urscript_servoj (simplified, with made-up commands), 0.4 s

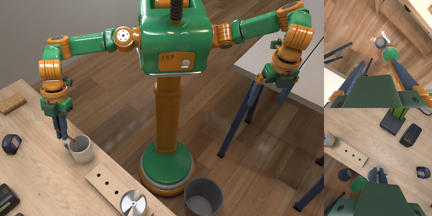R joints 55 86 -36 103 82 -93 32, 362 -390 207, 30 -10 -95, -30 -95 0, 6. L joints 147 49 -127 89 -56 101 -149, 346 252 305, 0 0 -100, 0 -100 0, 80. Torso joints 882. Camera 814 -105 854, -64 5 -76, 7 100 1
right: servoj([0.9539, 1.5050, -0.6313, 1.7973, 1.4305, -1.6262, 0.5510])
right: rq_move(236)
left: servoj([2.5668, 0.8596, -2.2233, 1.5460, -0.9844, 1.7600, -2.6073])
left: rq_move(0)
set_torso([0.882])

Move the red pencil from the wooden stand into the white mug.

right: servoj([0.8245, 1.4329, -0.7233, 1.6960, 1.3827, -1.5088, 0.5182])
right: rq_move(255)
left: servoj([2.5678, 0.8610, -2.2235, 1.5477, -0.9848, 1.7604, -2.6068])
